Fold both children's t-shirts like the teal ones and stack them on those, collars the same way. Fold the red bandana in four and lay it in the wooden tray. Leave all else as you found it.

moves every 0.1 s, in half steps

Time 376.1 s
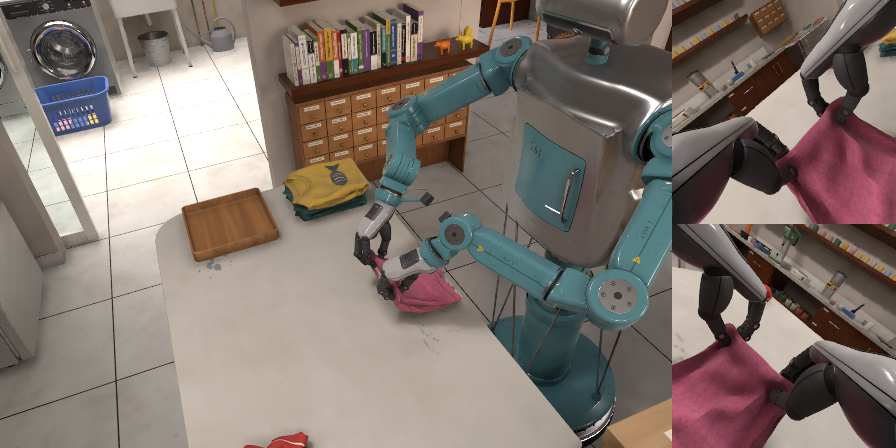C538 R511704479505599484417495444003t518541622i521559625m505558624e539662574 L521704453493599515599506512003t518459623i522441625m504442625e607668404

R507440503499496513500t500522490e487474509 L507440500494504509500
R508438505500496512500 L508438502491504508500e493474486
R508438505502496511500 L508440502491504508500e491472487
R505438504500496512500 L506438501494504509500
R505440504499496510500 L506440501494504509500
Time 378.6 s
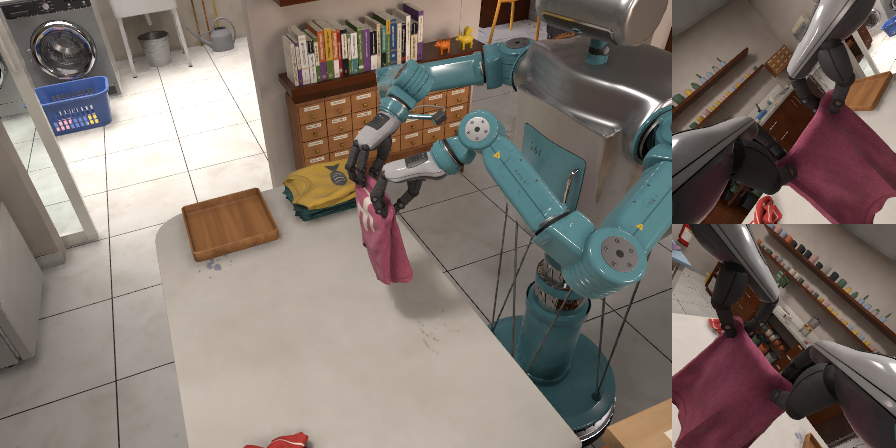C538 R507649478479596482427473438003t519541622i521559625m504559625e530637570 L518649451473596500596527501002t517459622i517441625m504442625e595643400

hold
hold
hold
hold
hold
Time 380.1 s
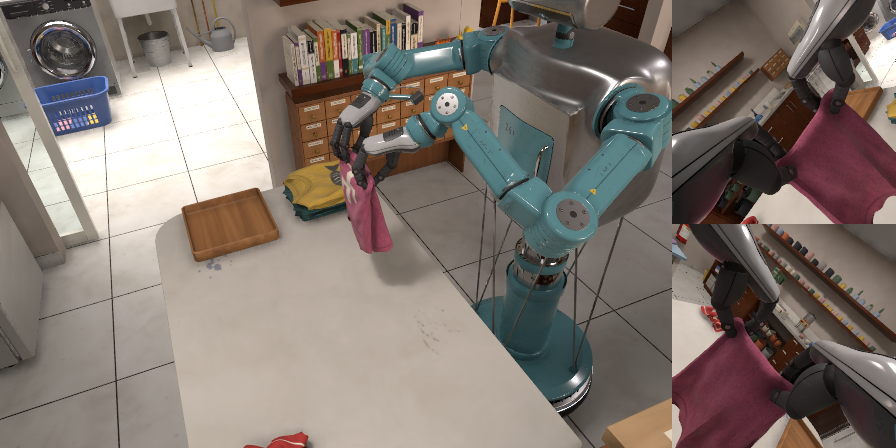C538 R498649506479596482427473438003t519541622i521559625m504559625e521637598 L508649479473596500596527501002t517459622i517441625m504442625e586643428

B497435501
B497433501
B497432500
B497432500
B497433500
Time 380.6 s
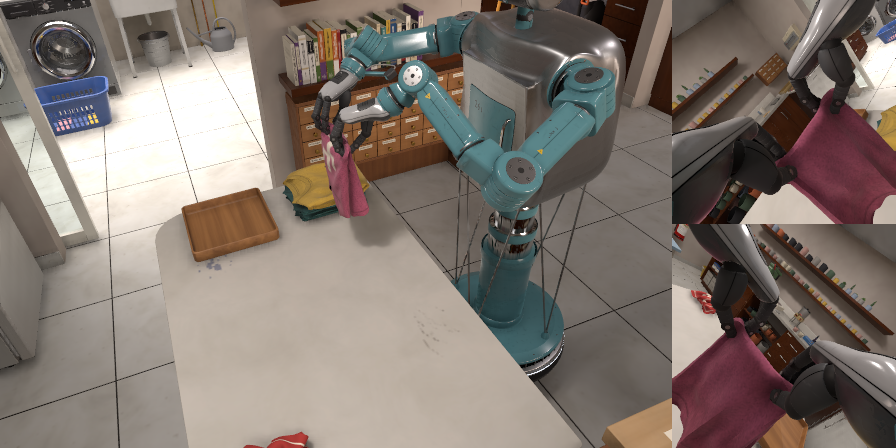C538 R486649541479596482427473437003t519541622i521559625m504559625e509637633 L497649514473596500596527501002t517459622i517441625m504442625e574643464

B497435500
B497439500
B497444500
B497450500
R500500500 B498457500
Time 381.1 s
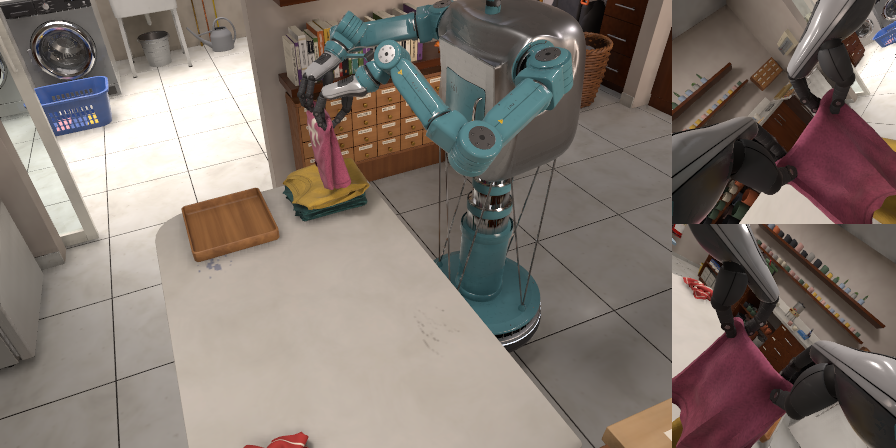C538 R476649573479596482427473438003t519541622i521559625m504559625e499637665 L487649545473596499596527501002t517459622i517441625m504442625e564643495

B498464500
B499472500
B499481500
B500491500
hold
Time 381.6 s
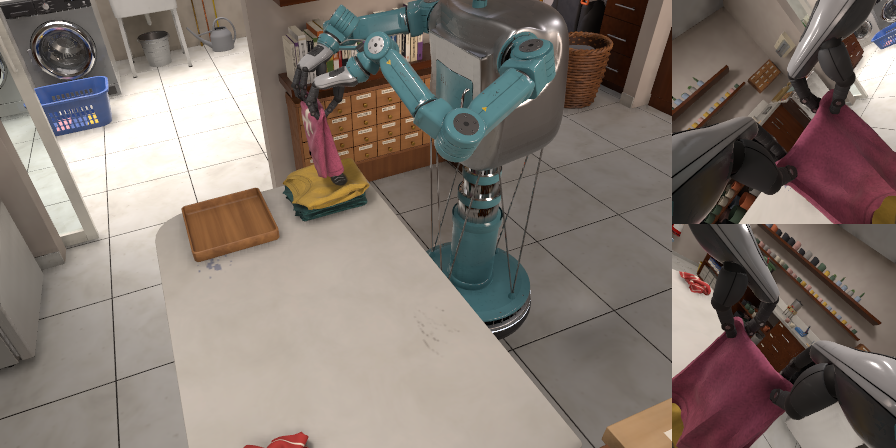C538 R472649586479596482427473438003t519541622i521559625m504559625e494637677 L482649558473596499596527501002t517459622i517441625m504442625e560643508

hold
hold
hold
hold
hold
hold
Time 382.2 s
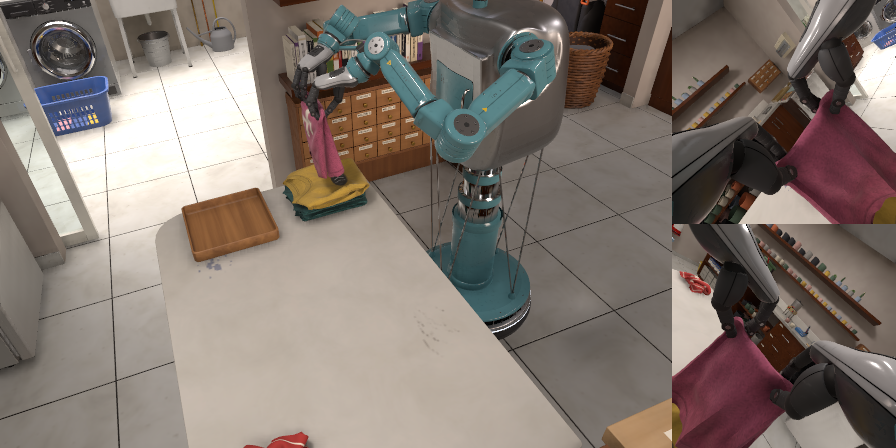C538 R472649585479596482427473438003t519541622i521559625m504558625e494637677 L482649558473596499596527501002t517459622i517441625m504442625e560643507

R500500500 L500500500500500500500
hold
hold
hold
hold
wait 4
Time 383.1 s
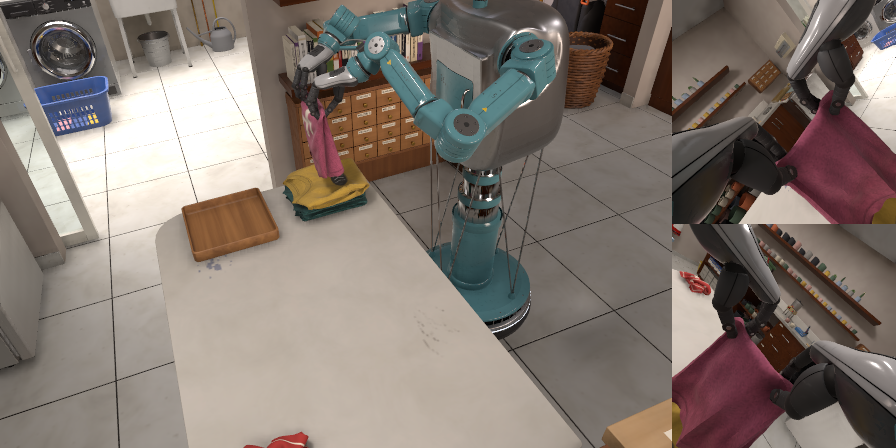C538 R472649585479596482427473438003t519541622i521559625m504559625e494636677 L482649558473596500596527501002t517459622i517441625m504442625e560643507

R493500500 L496502498
R489500498 L491502497
R483502497 L484502494
R481502496 L480502491
R477502494 L477502491
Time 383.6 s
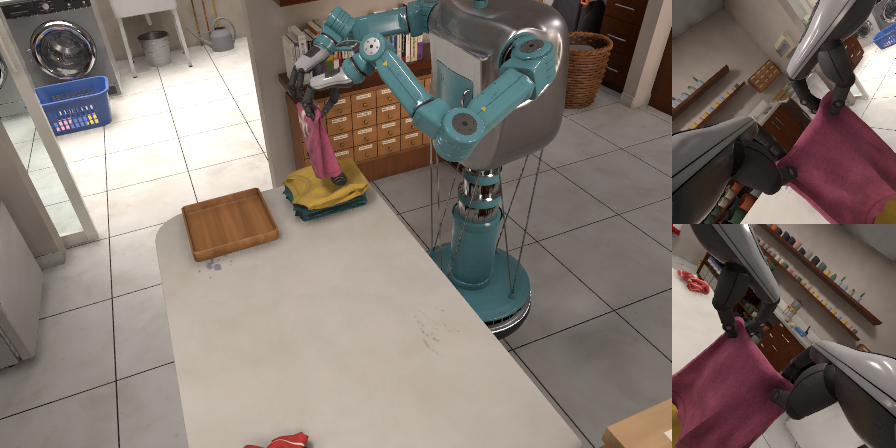C538 R469649584479596482427473438003t519541622i521559625m504559625e494636676 L479649557473596500596527501002t517459622i517441625m504442625e559643508

R473502491 L475502490
R467502490 L469504489
R465502490 L466504489
R462504489 L464506488501500502500
R462506489498502501500 L462506486
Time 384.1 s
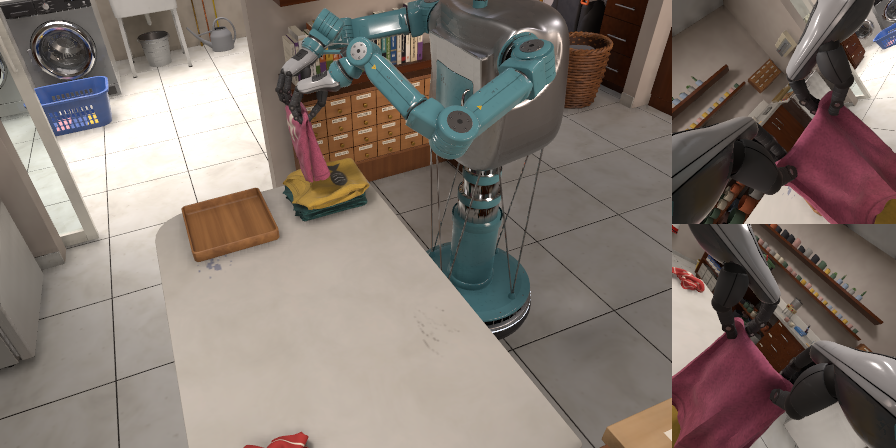C538 R460649581480596482427473438003t518541622i521559625m504559625e494636673 L471649554473596500596527500002t517459622i517441625m504442625e557642510

R461506487 L461508485
R461508487 L461508485
R461510487 L460510486
R461514487 L460514486
R458522487 L460522486
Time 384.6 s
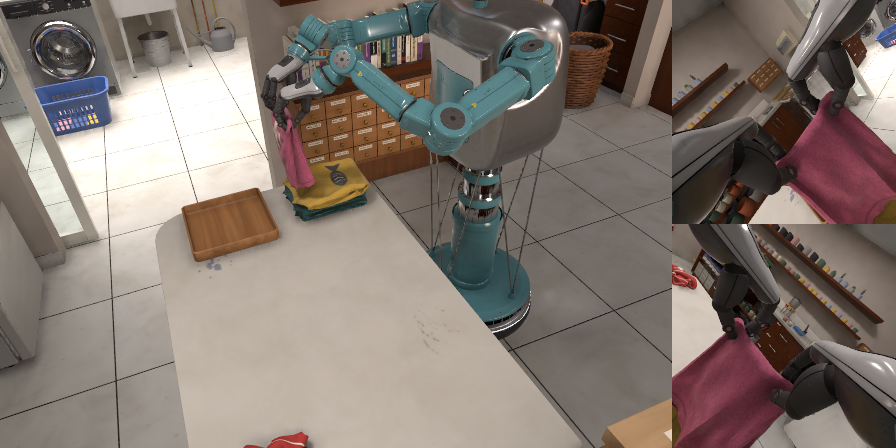C538 R451652578479596482426473438003t518541622i521559625m504559625e494637669 L461652551473596500596527501002t517459622i517441625m504442625e554642514

R458528487 L461528485
R466530489 L467532486
R476530492 L475532490
R492528498499500503500 L490530495499498503500
R505526504499500503500e502510513 L504526499
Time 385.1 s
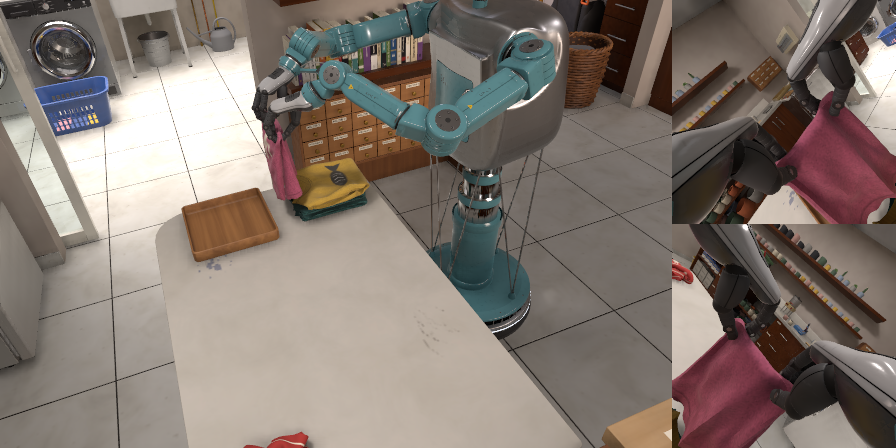C538 R445659575479596482427472438003t518541622i521559625m504559625e495639666 L455659548472596500596528501002t517459622i517441625m504442625e552644517

R520524509498500504500 L519524504498500504500
R528522510499500506500 L530522509499500506500
R533522514499500506500 L536522512499500506500e524522477
R536520515497500507500 L536520512497500507500e525520479
R533518514497500507500 L534520511497500507500e522520483
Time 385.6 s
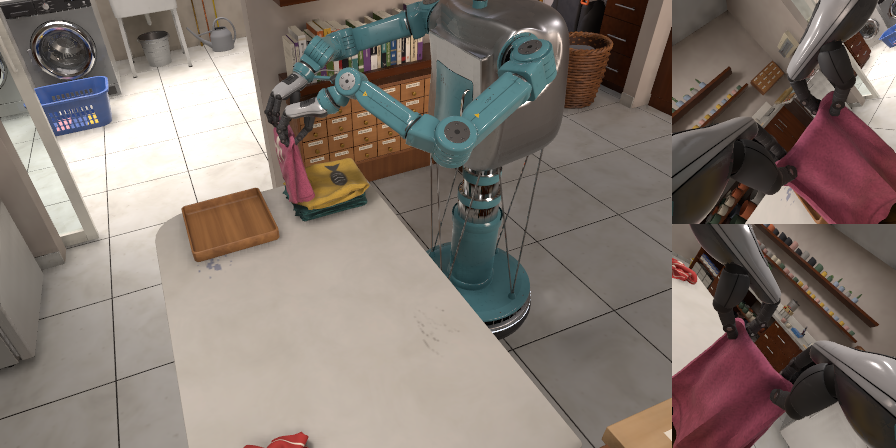C538 R453664578473594480428467439002t518541622i521559625m504558625e496644672 L463664551467594498594533500002t517458622i517441625m504442625e558649512

R532516513499500506500 L533516510499500506500
R531516511499500506500 L532516508499500506500
R529512512497500507500 L532514508497498507500
R530512514497500507500 L531514511497498507500
R529512512497500507500 L531512511497500507500
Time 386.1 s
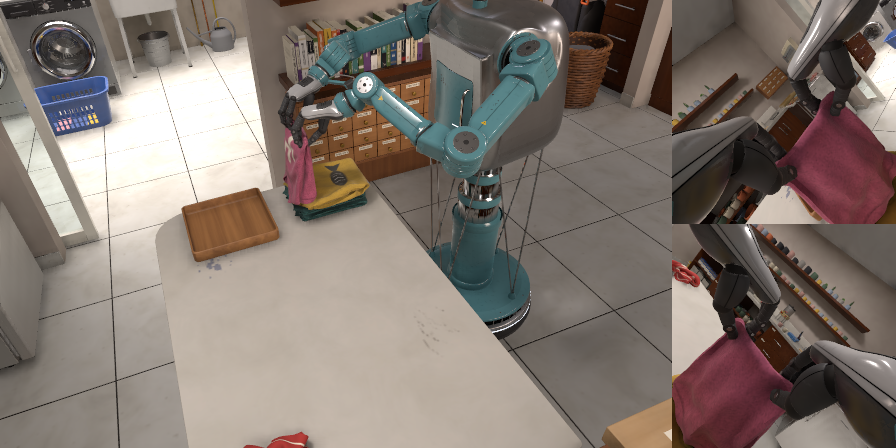C538 R461667581468592478431461440002t518541622i521559625m504558625e497649678 L470667554461592496592539500002t517458622i517441625m504442625e563655509

R529512512497500507500 L530512509497500507500
R528510510498500508500 L529512507497500507500
R528512510498500508500 L530514509495500508500
R527514511498500508500 L530514509495500508500
R527516511497500507500e508512516 L527514509498500508500
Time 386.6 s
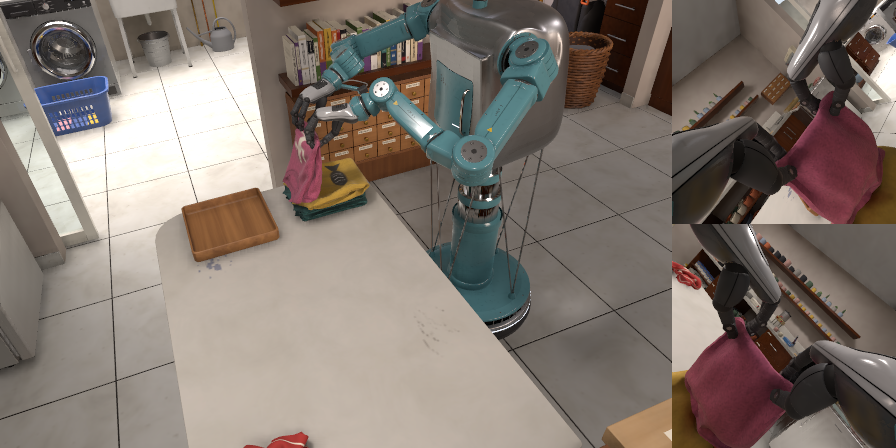C538 R468670584461589475434455440002t518541622i521559625m504558625e499654682 L478670557455589493589545498002t517458622i517441625m504442625e568660508

R527514511495500508500 L524516508498500508500
R525516510497500509500 L524518508497500509500
R525518510498500508500 L527518509495500508500
R525518510498500508500 L526520507495500508500
R524518511497500509500 L524520508497500509500
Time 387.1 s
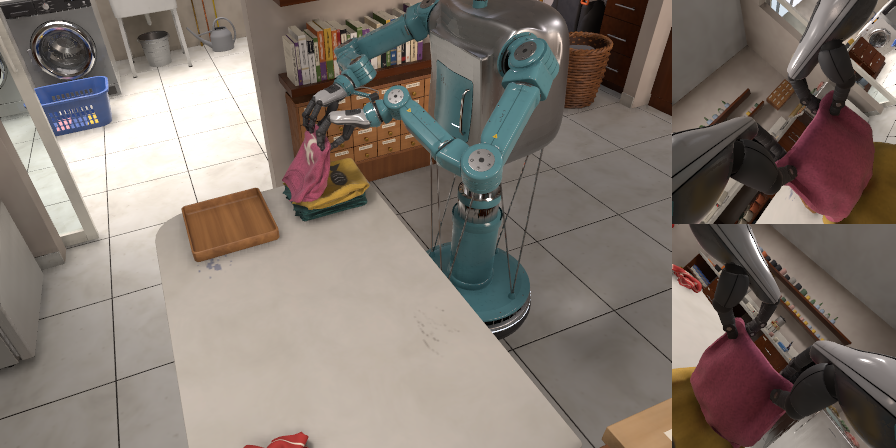C538 R474674586454585473438448442002t518542622i521559625m504558625e502658685 L484674559448585491585552496002t517458622i517441625m504442625e574665507

R523520509497500509500 L524520508497500509500
R523522509497500509500 L524520508497500509500
R523522509498502508500 L523522506497498509500e522516497
R523522509498502508500 L523522506498498508500e522516500
R522522507497500509500 L522524507497500507500
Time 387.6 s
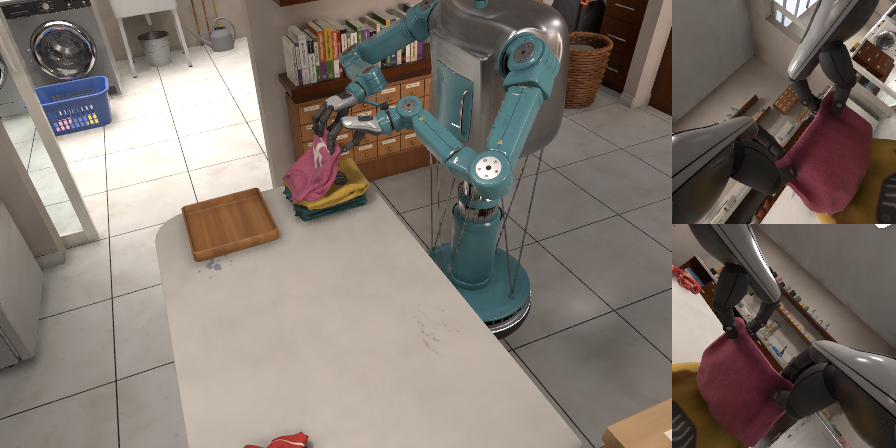C538 R480679588448580470442441444002t518542622i521559625m504558625e506664688 L490679561441580489581559496002t517458622i517441625m504442625e580670507

R521522510497500509500i499480492 L522524507495500508500
R521522510498500508500 L522524507495500508500
R522524507497500507500e513514508 L520524506498500508500
R520526506497500507500t500522490 L520524506498500508500
R519524507498500508500 L520526506497500507500
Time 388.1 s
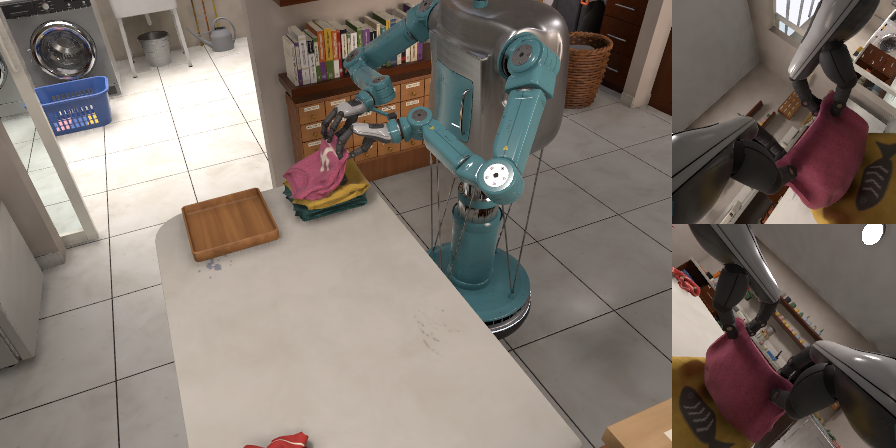C538 R485684590442575468446436446002t519541622i524559626m504559625e510669691 L495684563435575487576564494002t517458622i517441625m504442625e586675508

R517524508498500508500m500490496 L519524507497500507500
R517522508499500506500 L518522505497500507500
R516520506498500504500 L515522505499500506500
R512518504499500506500i495480491 L512518504498500504500
R509516503 L511516502498500504500
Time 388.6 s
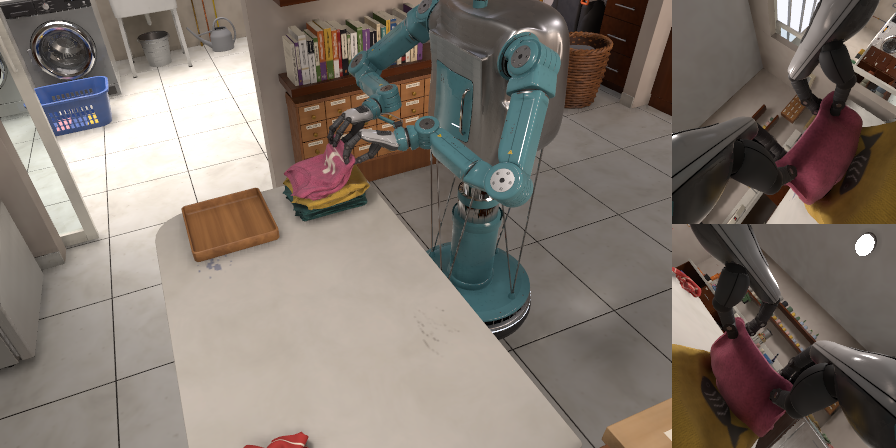C538 R489690592438572467450432447002t518542622i520560626m504558625e514673693 L499689565432572485573568492002t517458622i517441625m504442625e592679510

R509512503499500503500 L508514502
R507510503t501522490 L507510500499498503500
R502508503499500503500 L506508501
Ri504479492
R499502503
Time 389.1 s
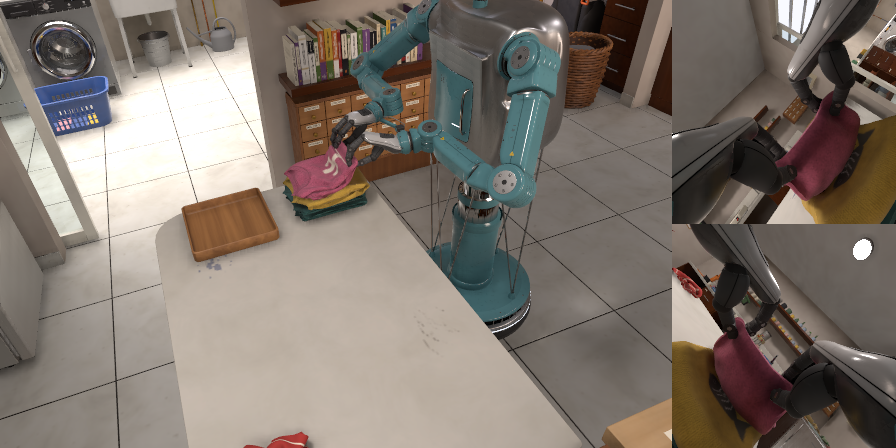C538 R490691592437570467451431447001t519542622i520559626m503557625e515675693 L500691565431570484572569492002t517458622i517441625m504442625e594680511

hold
Rt499523489i498479491m501491496
hold
hold
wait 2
R503504501498500501500 L503504501499500503500
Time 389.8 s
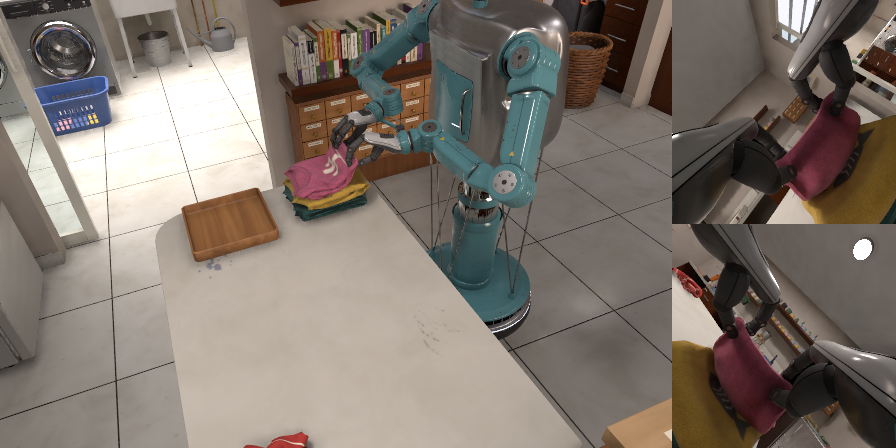C538 R490692592437570467451431447001t519542622i519559626m504556625e516675693 L500692565431570484572569492002t517458622i517441625m504442625e594680511

R507510503 L507510500e507498496
R511516502498500504500i500478491 L512516500498500504500
R514520503499500506500 L512520500497500507500
R514524503499502506500 L513526501497500507500
R513526506497502507500m501492496 L516526502499500506500
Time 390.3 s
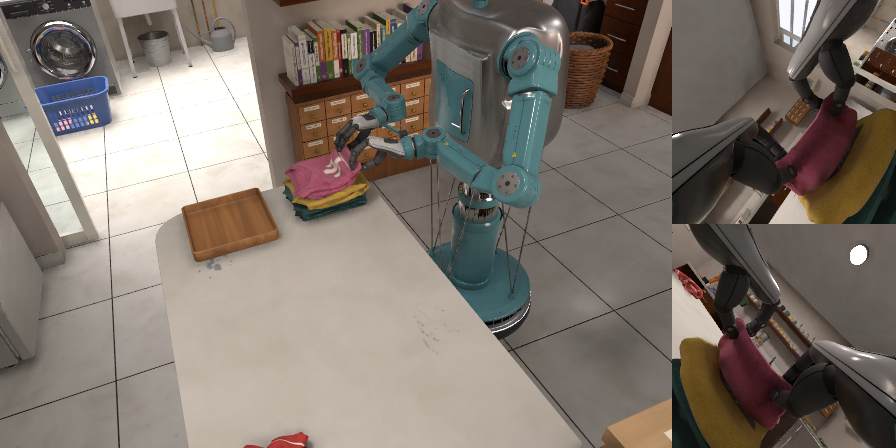C538 R493696593435568466453429448001t518542622i516559626m504556625e519677694 L503696566428567484569572491002t517458622i517440625m504442625e597682511

R510526505e509510503 L514526503498500504500
R510526505498500504500e507508503 L511526502498500504500
R508522505 L508522502498500504500
R507516503499500503500t500524489 L507518500
R504508502 L504510499
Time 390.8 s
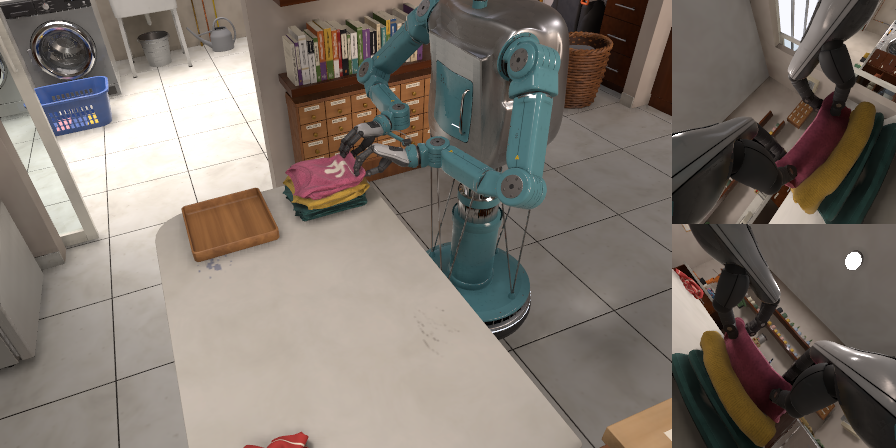C538 R496701594432565465456426449001t519542622i516559626m505556625e521680694 L505701566426565483567574490001t517458622i517440625m504442625e601684512

hold
Rm500491496
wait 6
L502500499t501479490
R501498502t499516493i504482493m501495497 Lt500486494i503517494m500506497
R502498503501500497500t497499499i504494497m500503499 L504498499501500497500t499501500i503505498m500499499
R504498502501500494500t496493501i503499499m500503500 L507498500502500496500t498509502i503499500m500497500
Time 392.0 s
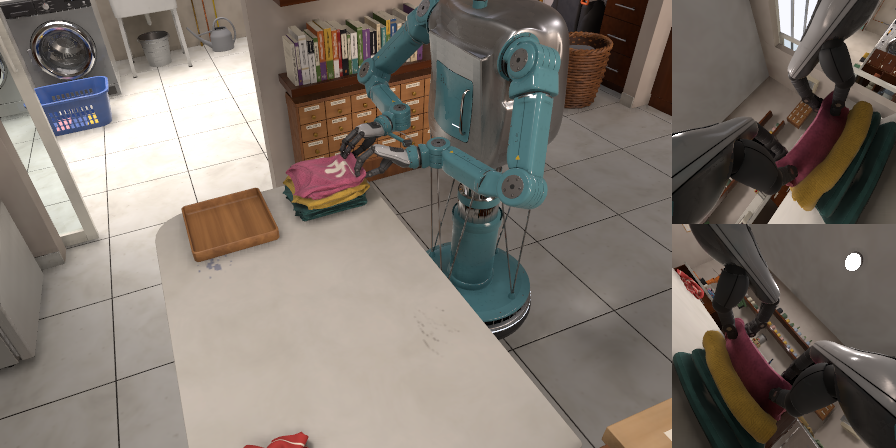C538 R496702594433565465455426449002t520541623i519559626m504557625e521680695 L506702567426565483567573490003t518459622i520440626m504441625e601684512

R504496502t495487501i502506499m500509500 L507496500502500496500t497514502i502493500m500493500
R505496504502500496500t495491502i502504500m500505501 L507498500502498496500t497509502i501496500m500496501
R505496504502500496500t497488501i502509500m500508501 L507498500502498496500t498511500i501493499m500493500
R506496501502500496500t499496500i500503500m500503500 L507498503502500496500t500502500i500498500m500498500
R506498501501500494500t501494500i500507500m500507500 L507498503501500494500t500505500i500494500m500494500
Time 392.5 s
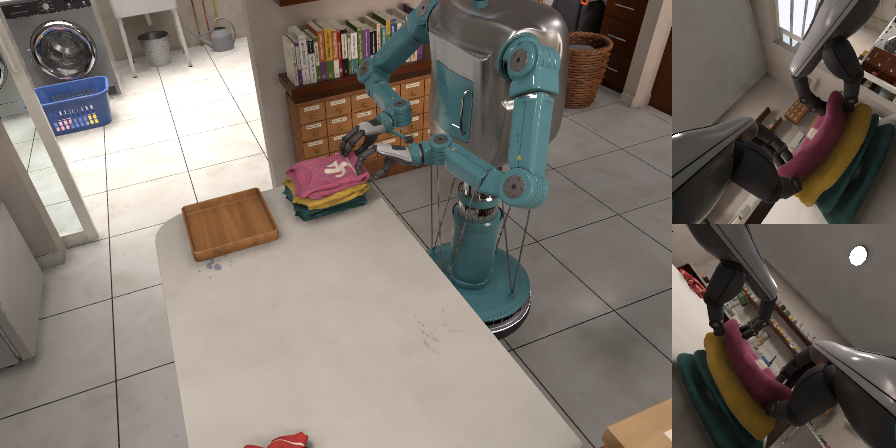C538 R497701595435568466453429448026t514526625i522567625m504566626e521680695 L508701567429568484570571492026t514474624i522433625m504433625e602684512

R506498501t501497500 L506498501t501503500
R504498502501500497500 L506498501501500497500
R504500502m500501500
L503498501
hold
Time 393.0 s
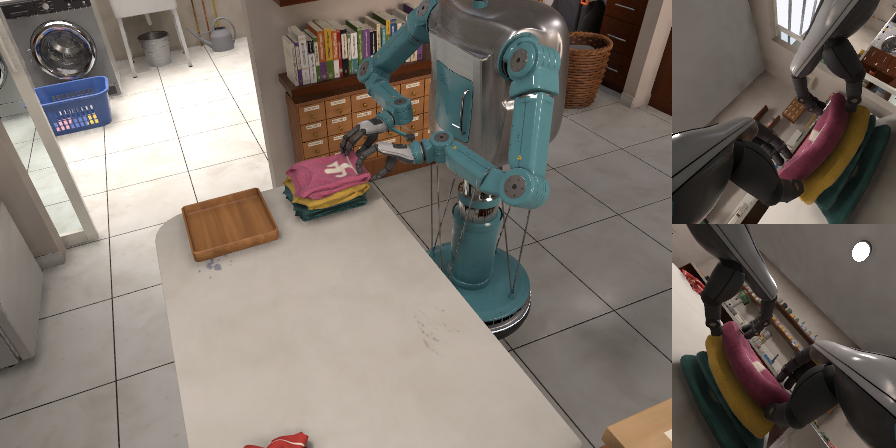C538 R498701595437570466451430448034t515523625i522571625m504571625e521680696 L509701567430570484571570492033t515477624i521429625m504429626e602684511

L500500500
hold
hold
R504498502502500496500 L506498501502500496500
R509494506505500492500 L511496502503502491500
R513490508506500487500 L513492501503502486500
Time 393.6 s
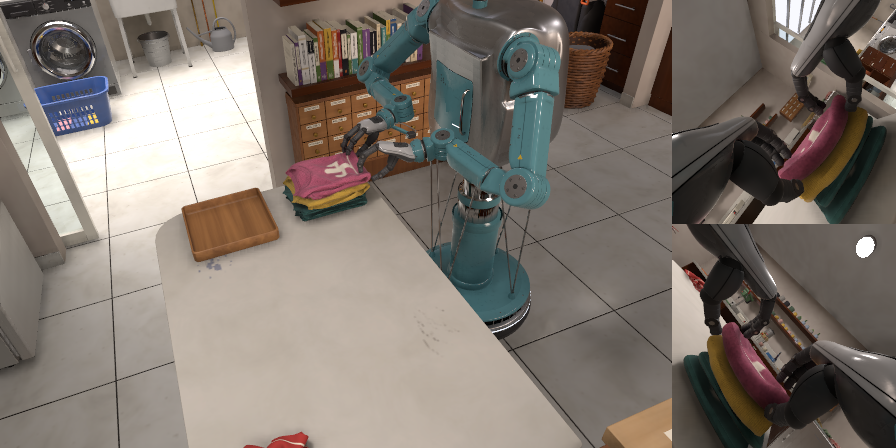C538 R500700596440573468448433446034t515523625i522571625m504571625e521679696 L511700567433573486574567493033t515477624i521429625m504429626e602683511

R513486508506498484500 L513486501503502483500
R510478508508498483500 L512476500507500481500
R505468508509498480500 L509466499507500478500e474478486
R502460506509498477500 L505462497507502478500e467474483
R499458506509500480500 L501458494506502480500
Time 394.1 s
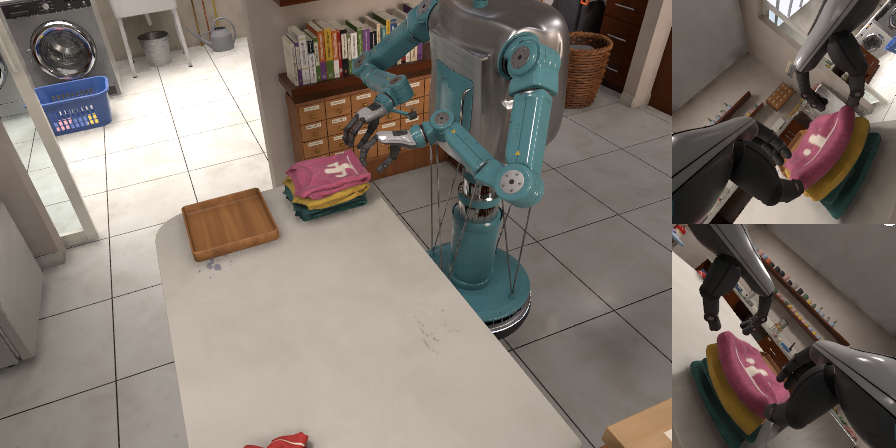C538 R502693598454584473439448441034t515523625i522571625m504571625e517675696 L514693567447584491585553495033t515477624i521429625m504429626e597679508

R493460504509500480500e467472486 L497460492506500480500
R487460502507500481500e465466487 L492460491507500481500
R478460500507500481500 L485460488507500481500
R475462498507502481500 L479460485505500482500
R469462496505502482500 L472462483506498484500
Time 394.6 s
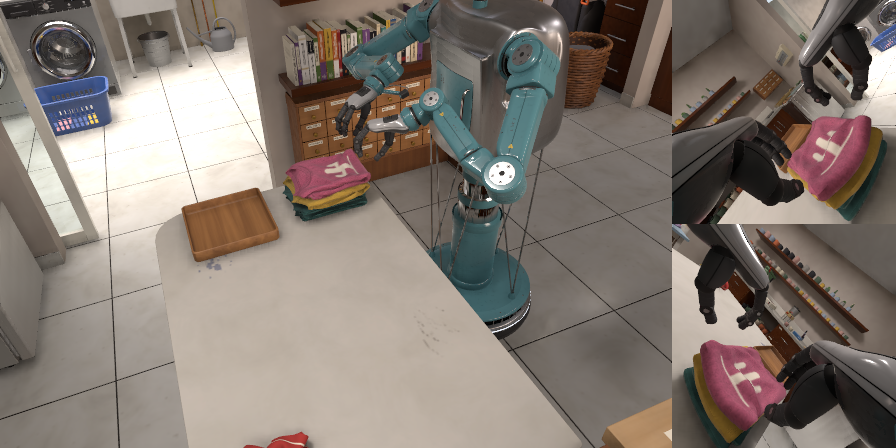C538 R498683599469593479431463438034t515523625i522571625m504571625e509667693 L511683564462592496592538498033t515477624i521429625m504429626e587672505

R463464495505502485500 L469464482506498484500
R462466494503502486500 L469468482506498487500
R467470493504502488500 L470472484505500490500
R472478494502500492500 L476478485505500492500
R481486496501500494500 L482484490501498494500
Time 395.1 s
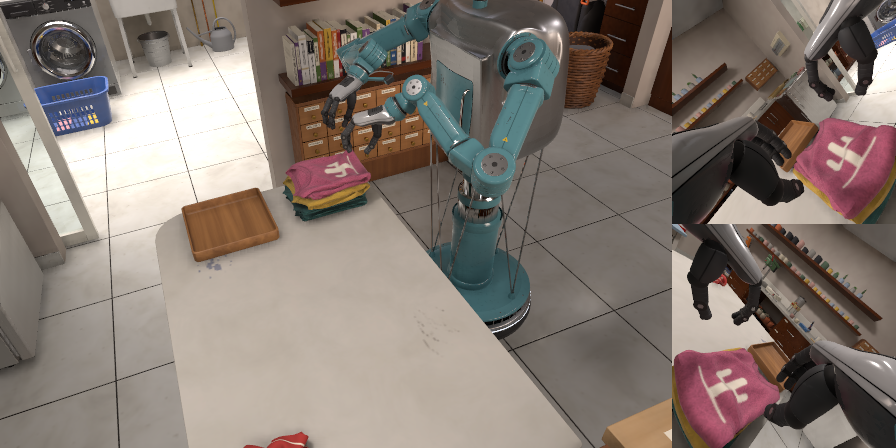C538 R490676597479596482427472438034t515523625i522571625m504571625e504660690 L504676560472596500596528501033t515477624i521429625m504429626e580666504

R490494499 L490492495501498497500
R496498501
hold
R500500500
hold
B501502500
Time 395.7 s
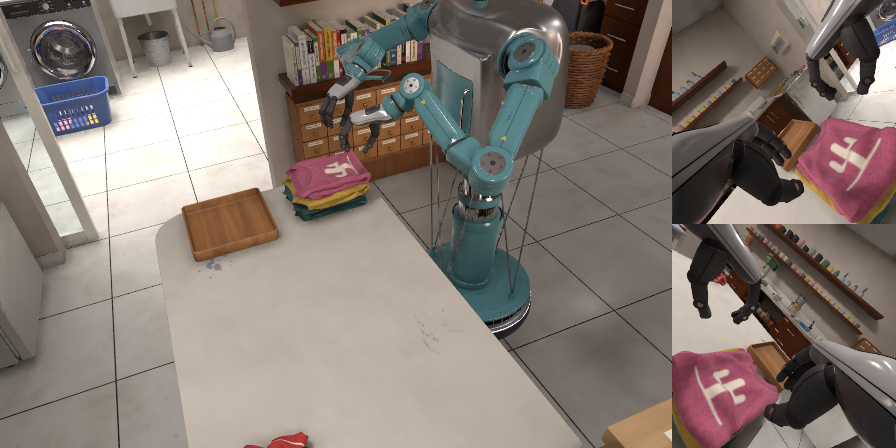C538 R489675597479596482427473438034t515523625i522571625m504571625e503659690 L503675559472596500596528501033t515477624i521429625m504429626e578665504

B502506500
B504512501
B507518502
B509525502
B511531502
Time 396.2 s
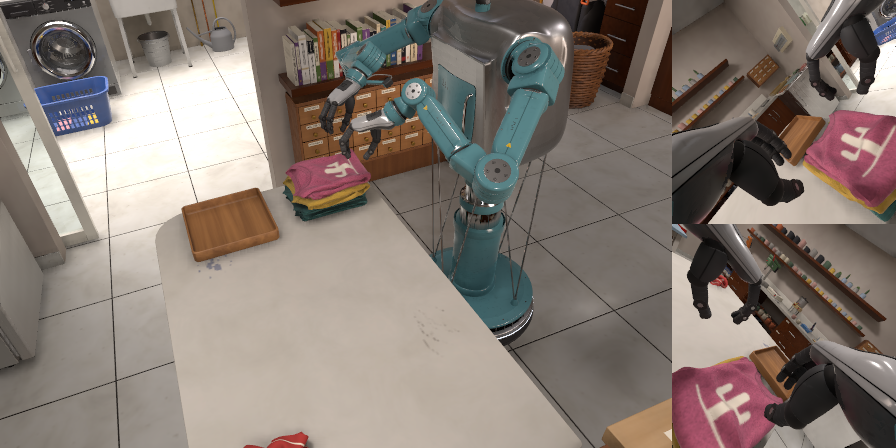C538 R489675587479596482427472438034t515523625i522571625m504571625e503659681 L503675549472596500596528502033t515477624i521429625m504429626e579665496

B513536502
B515541503
B517546504
B518550504
B520554504
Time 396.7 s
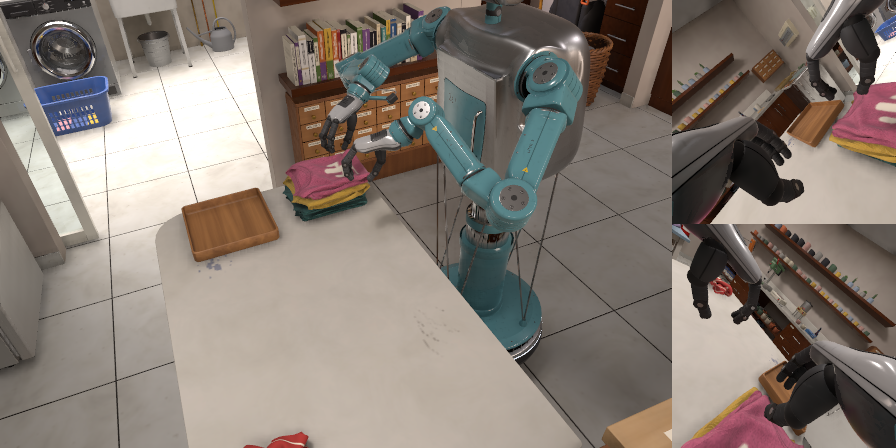C538 R490675559479596482428473437034t515523625i522571625m504571625e503659654 L505675521472596499596528503033t515477624i521429625m504429626e581665470

B521558504
B522561505
B523563505
B524565505
B524566505
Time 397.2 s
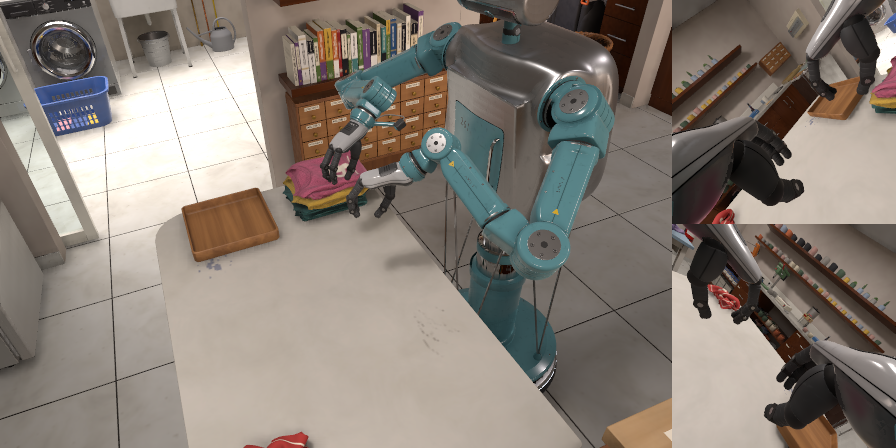C538 R492675520480596481429473435034t515523625i522571625m504571625e503659616 L508675482472596499596528505033t515477624i521429625m504429626e584665434

B524567505
B525567505
B525567505
B524566505
B523564504
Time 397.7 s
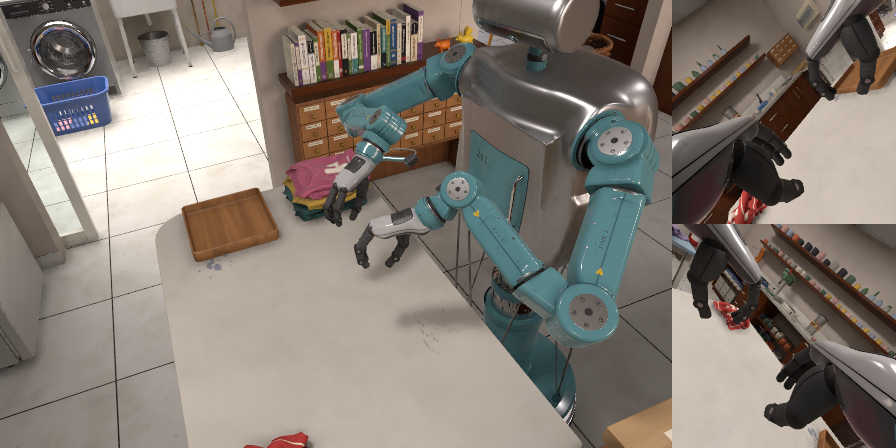C538 R495675478480596481430473434034t515523625i522571625m504571625e504659575 L511675441472596499596528507033t515477624i521429625m504429626e589665394

B522561504
B521558505
B520555505
B519552504
B518548503
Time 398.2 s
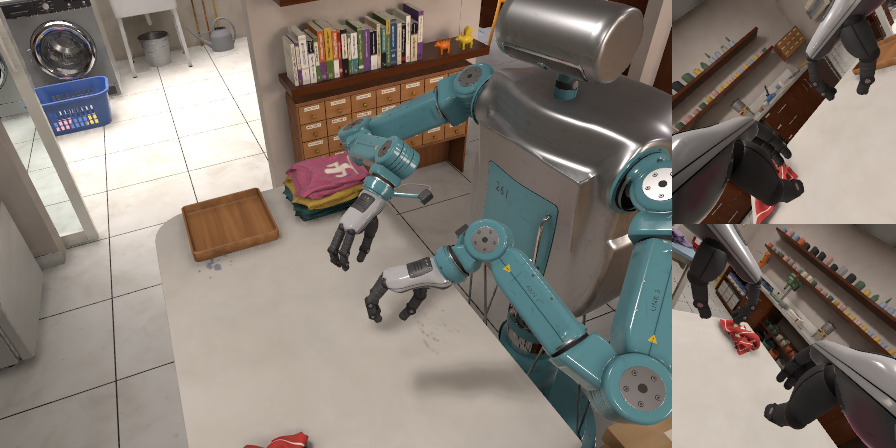C538 R498675443480596481431473433034t515523625i522571625m504571625e506659540 L515675407472596498596528508033t515477624i521429625m504429626e594665360

B516543503
B514537503
B511532502
B509527502
B507521502
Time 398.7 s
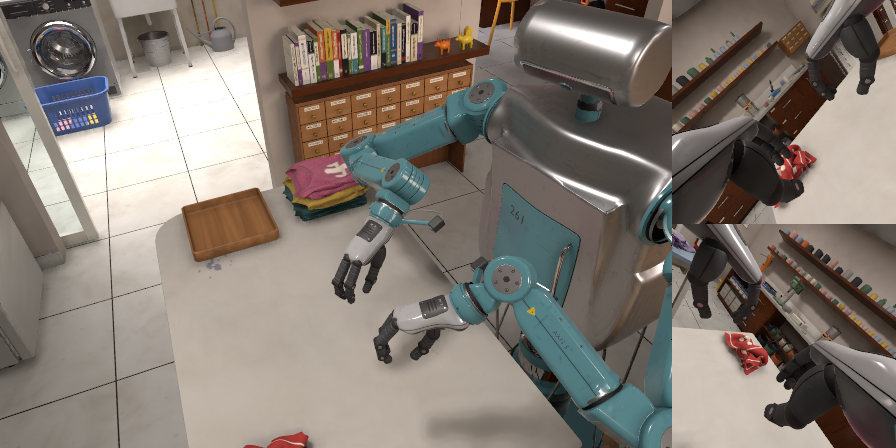C538 R501675423481596481432473432034t515523625i522571625m504571625e507659517 L517675386472596498596528509033t515477624i521429625m504429626e597665339

B506514501
B503508500
hold
hold
hold
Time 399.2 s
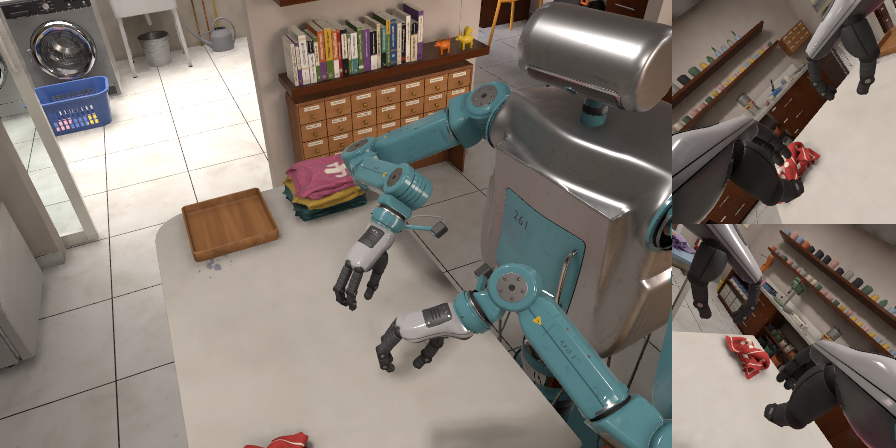C538 R501675420481596480432473432034t515523625i522571625m504571625e508659513 L518675383472596498596528509033t515477624i521429625m504429626e597665334

hold
hold
hold
hold
R492500495t500497500i500503500m500503500 L493502490t500504500i500496500m500496500
R483502489502500499500 L485502477501498497500t500505500i500495500m500495500
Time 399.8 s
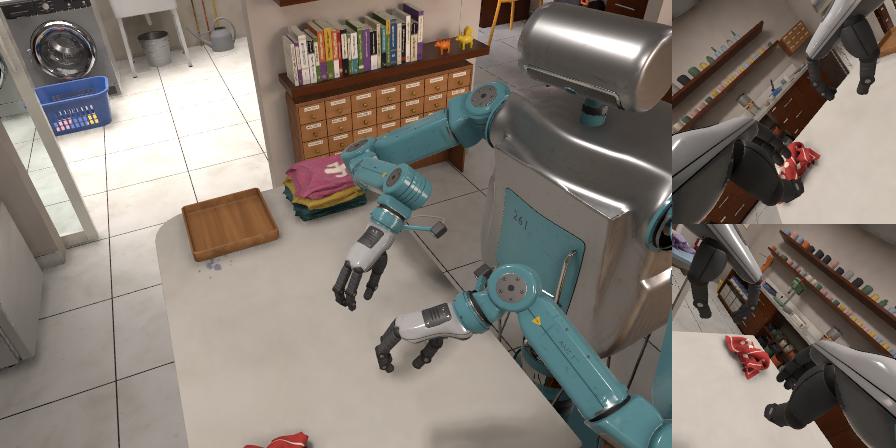C538 R500675419481596481432473432035t515522625i522572625m504572625e507659513 L517675383472596498596528509034t515478624i521428625m504428626e598665334

R472504483503498498500 L477506460
R465506475 L468508451501496497500
R457510471503496498500 L462512441501496497500
R452516467504496499500 L457514435502496496500
R450520463503496498500 L453520432501494494500
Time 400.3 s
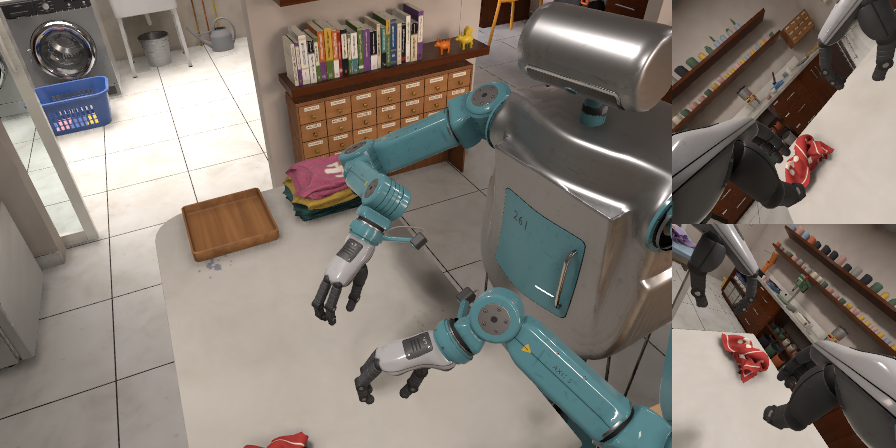C538 R491678413483597484433476430039t515520625i522574625m504574625e506658508 L509678369476597498596524512043t515482624i521424625m504424626e599662332

R452522462503496498500 L453522435501494494500
R452524462503496498500 L453526440502496496500
R454528463503496498500 L456528443502496496500
R457530464503496498500 L456530447502494496500
R457532464503496498500e498492463 L455530453501494497500
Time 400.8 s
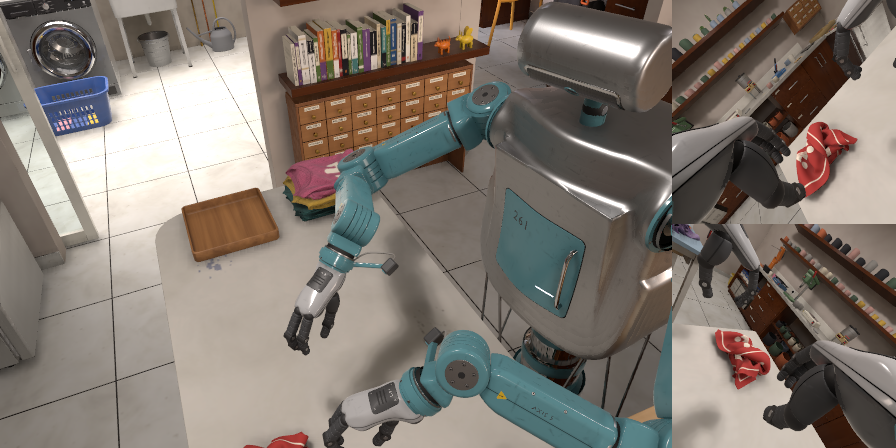C538 R479685403486598487435481426039t515520625i522574625m504574625e506658499 L497685353481598499597519518043t515482624i521424625m504424626e596661333

R459536462503496498500 L455534457499494496500
R462538463502496496500 L458536461501494494500
R466544463502496496500 L460540464502496496500
R469546463502496496500 L462542467502496496500
R475544469501496497500 L468542473502496496500
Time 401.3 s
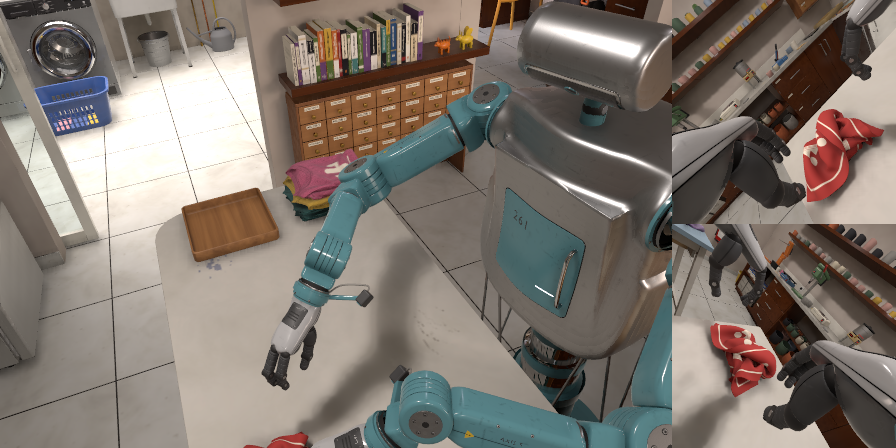C538 R469696393490599490437486423039t515520625i522574625m504574625e507657487 L487695343486599500597514522043t515482624i521424625m504424626e588661337

R480540473501496497500 L474536481501496497500
R485532481 L481528489
R490520485500498500500 L487520492500498500500
R496512493 L494510494
hold
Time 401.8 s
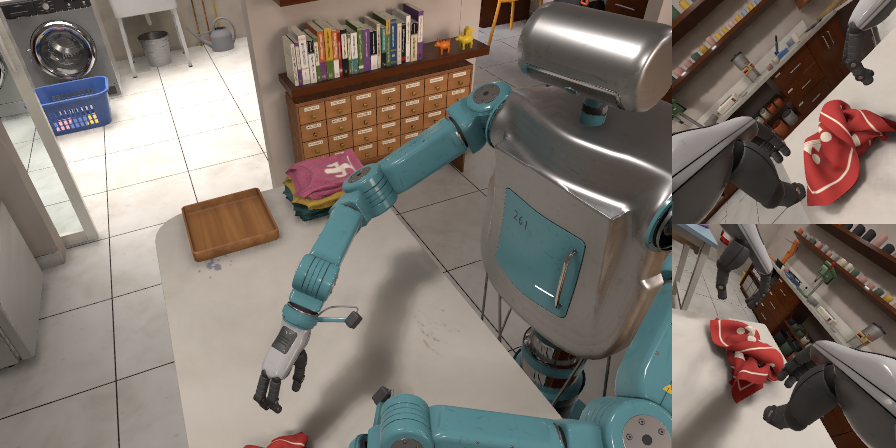C538 R466703388492599490439487422039t515520625i522574625m504574625e509658480 L482702340487599501596512524043t515482624i521424625m504424626e584661341

R500500500
hold
hold
R501498504499500498500 L502504499501504497500t500494500i500505500m500506500
R502496511499502498500 L502508499499510496500
R502496518498504497500 L502514496497518495500i500505500
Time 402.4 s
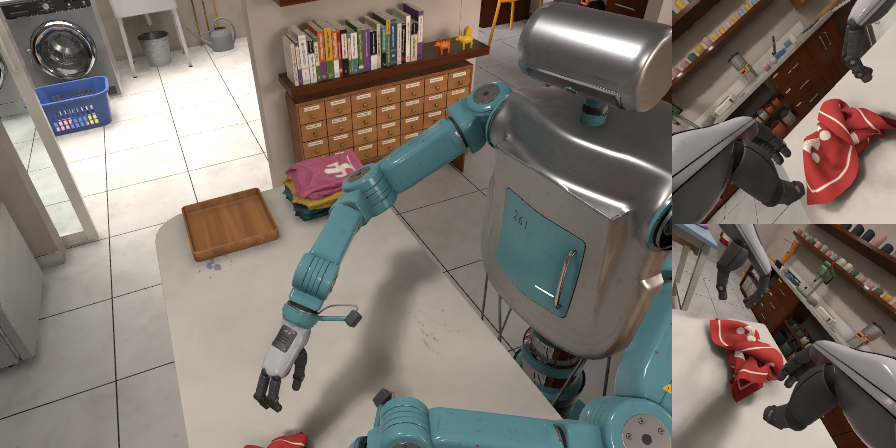C538 R466702389493599490438487422039t515520625i522574625m504574625e509658482 L482702339489599501597511521035t515478624i521428625m504428626e584661341

R502494525495504496500 L505518497497524495500t500494499i500503499m500502499
R505492533494506494500 L506522494497526495500t500499500i500501500
R506492539493506493500 L506524494496528493500t500501500
R506490542492506491500 L505526497496526493500m500500501
R506490546492506491500 L503526498497522495500
